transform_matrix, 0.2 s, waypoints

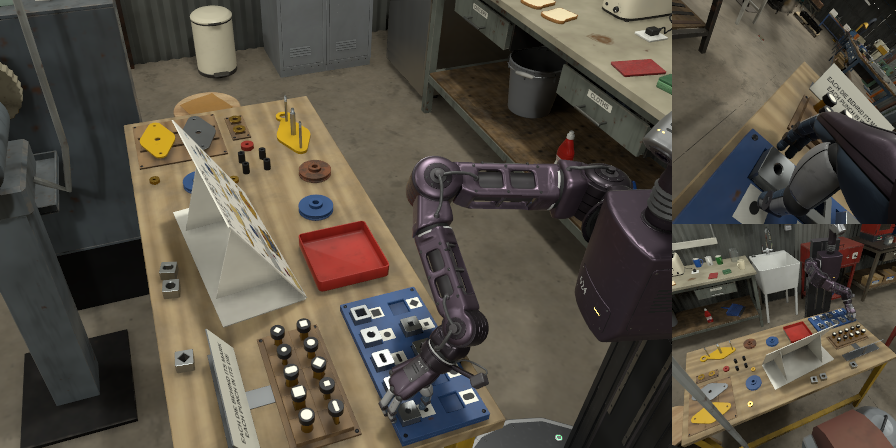R 445 82 852, 0 1 -100, 96 26 0, 47, tips 12 9 104, 20 69 106, 5 68 106, -8 34 50, -18 33 46. Base. Camera 628 715 1843, -6 -76 -65, -100 7 1
matrix: -0.265 0.964 0.002 0.445 0.964 0.265 0.005 0.082 0.004 0.004 -1.000 0.852; gripper: 0.047; thumb: 0.012 0.009 0.104; index: 0.020 0.069 0.106; middle: 0.005 0.068 0.106; ring: -0.008 0.034 0.050; little: -0.018 0.033 0.046
base: 0.000 0.000 0.000

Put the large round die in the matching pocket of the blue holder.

matrix: -0.265 0.964 0.002 0.445 0.964 0.265 0.005 0.082 0.005 0.004 -1.000 0.852; gripper: 0.046; thumb: 0.012 0.009 0.105; middle: 0.005 0.069 0.106; ring: -0.008 0.034 0.053; little: -0.018 0.033 0.048
